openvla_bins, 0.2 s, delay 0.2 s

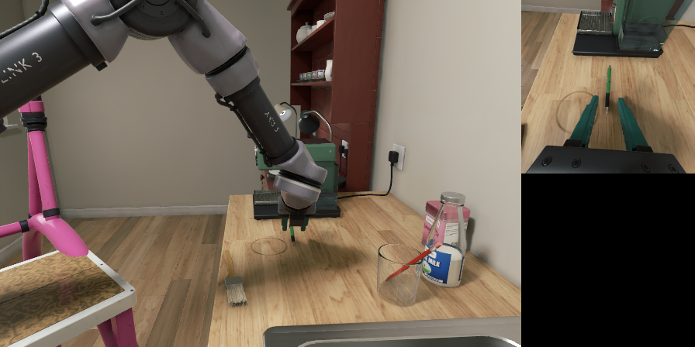R 86 137 827, 4 52 85, 100 0 -5, 36. Camera 1316, -1 -96 -27

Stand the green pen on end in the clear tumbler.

128 137 132 128 128 128 113
